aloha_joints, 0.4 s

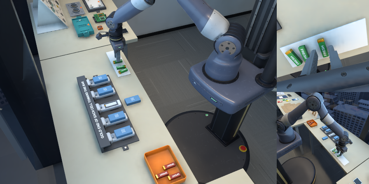R joints 57 60 72 0 48 -42, 346 -445 41, 0 0 -100, -25 -97 0, 27. Torso joints 530. Base. Camera 863 532 933, -38 -57 -73, -83 55 0
[0.999, 1.047, 1.260, -0.003, 0.839, -0.742, 0.25, 0.530, 0.000, 0.000, 0.000]

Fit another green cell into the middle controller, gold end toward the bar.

[0.999, 1.061, 1.256, -0.003, 0.829, -0.741, 0.25, 0.530, 0.000, 0.000, 0.000]
